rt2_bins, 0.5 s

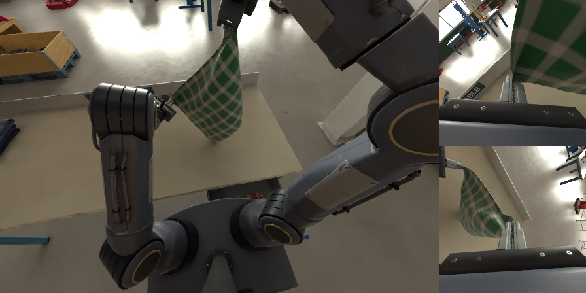R 518 -136 1416, 71 -3 -70, 63 -42 65, 4. L 665 109 1067, 88 -31 -36, -47 -65 -59, 2. Base. Head -12 57. Camera 41 -15 1570, 53 -11 -84, -20 -98 0

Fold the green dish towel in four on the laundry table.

0 143 119 117 162 139 85 241 137 143 133 137 131 143 255 128 128 128 128 128
